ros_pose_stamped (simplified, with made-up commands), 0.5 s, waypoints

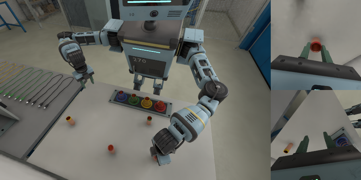R 366 -328 146, -1 1 -100, -87 49 1, 51. L 624 200 55, 1 -1 -100, 87 49 1, 36. Base. Camera 801 143 727, -62 -20 -75, -31 95 0
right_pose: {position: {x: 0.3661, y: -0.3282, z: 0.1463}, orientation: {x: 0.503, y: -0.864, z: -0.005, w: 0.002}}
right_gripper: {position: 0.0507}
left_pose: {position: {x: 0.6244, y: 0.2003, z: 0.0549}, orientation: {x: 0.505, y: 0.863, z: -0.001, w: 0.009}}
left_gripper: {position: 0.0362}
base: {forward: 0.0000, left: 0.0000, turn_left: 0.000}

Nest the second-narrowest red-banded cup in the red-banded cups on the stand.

left_pose: {position: {x: 0.6092, y: 0.1979, z: 0.0721}, orientation: {x: 0.505, y: 0.863, z: -0.001, w: 0.009}}
left_gripper: {position: 0.0254}
base: {forward: -0.0002, left: 0.0001, turn_left: 0.000}
